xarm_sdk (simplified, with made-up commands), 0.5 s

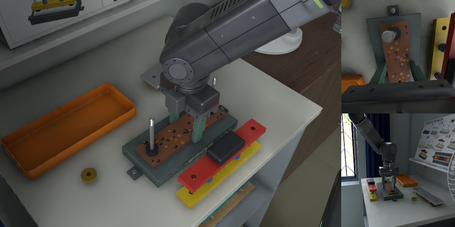R 482 52 37, 0 0 -100, -97 26 0, 56. Camera 273 478 576, 34 -59 -73, -85 -53 3
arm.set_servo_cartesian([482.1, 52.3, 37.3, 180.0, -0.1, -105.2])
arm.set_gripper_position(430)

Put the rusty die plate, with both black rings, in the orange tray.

arm.set_servo_cartesian([482.4, 51.8, 56.6, 180.0, -0.1, -105.2])
arm.set_gripper_position(353)
